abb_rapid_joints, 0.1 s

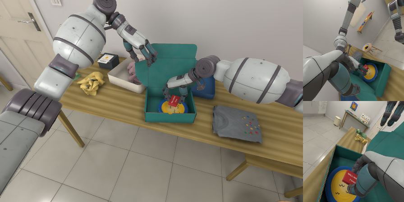R joints 88 51 -76 97 87 -51 -22, 741 -172 882, 0 -1 -100, 48 88 0, 40, tips 21 26 153, 30 86 154, 6 86 154. L joints 89 15 -38 69 92 -100 -85, 807 -16 1083, 17 -26 -95, 60 79 -11, 55, tips 21 -21 154, 30 -96 155, 6 -96 155. Torso joints 472. Base. Head -5 46. Camera 201 -7 1435, 70 -6 -72, -8 -100 0
T_ROB_R: MoveAbsJ [88.4,51.2,-75.6,96.5,86.7,-51.1,-22.4], vmax, fine, tool0;
T_ROB_R: g_MoveTo 40.3;
T_ROB_R: Set_thumb [21.2,25.5,153.0];
T_ROB_R: Set_index [29.7,86.1,154.4];
T_ROB_R: Set_middle [5.6,86.3,154.0];
T_ROB_L: MoveAbsJ [89.1,14.8,-38.3,69.2,91.9,-99.7,-84.7], vmax, fine, tool0;
T_ROB_L: g_MoveTo 54.9;
T_ROB_L: Set_thumb [21.3,-20.7,153.7];
T_ROB_L: Set_index [30.0,-95.9,154.9];
T_ROB_L: Set_middle [6.1,-96.1,154.9];
Set_torso [472.5];
Set_base [0.0,0.0,0.0];
Set_head [-4.7,45.7];

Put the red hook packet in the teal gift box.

T_ROB_R: MoveAbsJ [85.8,50.3,-76.6,94.4,85.7,-48.0,-24.3], vmax, fine, tool0;
T_ROB_R: g_MoveTo 25.7;
T_ROB_R: Set_thumb [21.6,34.8,151.7];
T_ROB_R: Set_index [29.6,80.5,153.3];
T_ROB_R: Set_middle [5.7,82.8,153.1];
T_ROB_L: MoveAbsJ [92.0,12.5,-38.7,61.9,92.8,-102.1,-94.8], vmax, fine, tool0;
T_ROB_L: g_MoveTo 60.0;
T_ROB_L: Set_thumb [21.4,-18.0,153.7];
T_ROB_L: Set_index [30.0,-98.3,154.9];
T_ROB_L: Set_middle [6.1,-98.7,154.8];
Set_base [0.0,0.1,0.0];
Set_head [-4.5,45.8];
